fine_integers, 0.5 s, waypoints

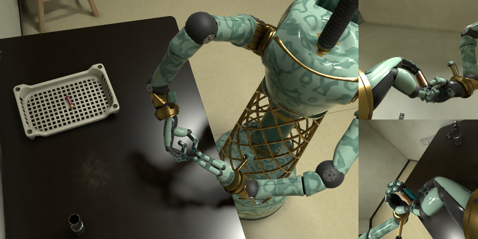R 406 -153 150, -4 98 -18, 86 -6 -51, 1, tips 15 28 90, 16 46 92, 6 37 53. L 412 -140 165, 3 -99 17, -49 -16 -86, 49, tips 13 -8 105, 18 -69 105, 4 -70 105. Camera 872 -25 1172, -45 -18 -87, -51 86 9
40619,-15269,14989,-15580,-9184,-7055,132,1454,2782,9039,1559,4612,9153,560,3734,5277,41216,-13994,16540,4894,-17546,20925,4857,1349,-849,10465,1824,-6944,10524,362,-6988,10529

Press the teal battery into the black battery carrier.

40597,-15134,14984,-15582,-9208,-7022,769,1434,2302,8991,1458,5025,9141,558,3639,5358,41187,-14139,16567,4878,-17530,20931,3400,1581,-4140,9667,1755,-4848,10122,371,-5855,10318
